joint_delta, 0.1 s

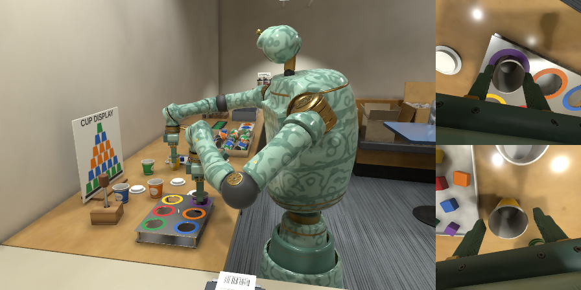R joints 82 50 -79 92 111 -106 71, 534 -297 59, 1 0 -100, -5 100 0, 78. L joints 63 34 -62 120 118 -138 124, 411 132 68, 0 -1 -100, 5 100 -1, 48. Torso joints 272. Base. Camera 401 1097 518, -5 -96 -28, -100 5 -1

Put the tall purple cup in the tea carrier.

R500500500500500500500469 L499501500500500500499516 B500500500
